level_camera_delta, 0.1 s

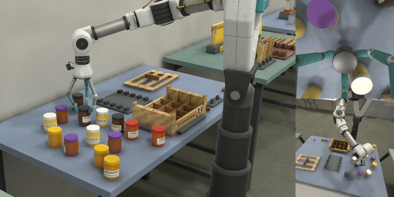R -248 728 1672, 1 100 0, 91 -1 42, 47, tips 0 -29 199, 26 15 199, -27 15 199. Base. Camera 800, 1 37 93, 100 -3 0

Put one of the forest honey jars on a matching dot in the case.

R500457500500500500485t500511497i485491495m515491495 B500500500
